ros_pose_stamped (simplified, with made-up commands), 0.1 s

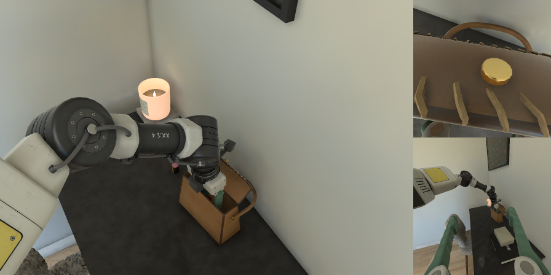R 423 -4 444, 19 98 -7, 98 -19 4, 124. L 688 589 72, 15 7 -99, 16 -99 -5, 36. Camera 347 69 959, 37 59 -72, 86 -52 2
right_pose: {position: {x: 0.4229, y: -0.0044, z: 0.4445}, orientation: {x: -0.556, y: -0.475, z: -0.535, w: 0.423}}
right_gripper: {position: 0.1240}
left_pose: {position: {x: 0.6885, y: 0.5892, z: 0.0724}, orientation: {x: -0.993, y: -0.080, z: -0.079, w: 0.029}}
left_gripper: {position: 0.0360}

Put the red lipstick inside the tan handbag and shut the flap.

right_pose: {position: {x: 0.4227, y: -0.0045, z: 0.4446}, orientation: {x: -0.556, y: -0.475, z: -0.535, w: 0.422}}
left_pose: {position: {x: 0.6857, y: 0.5898, z: 0.0925}, orientation: {x: -0.993, y: -0.080, z: -0.079, w: 0.029}}
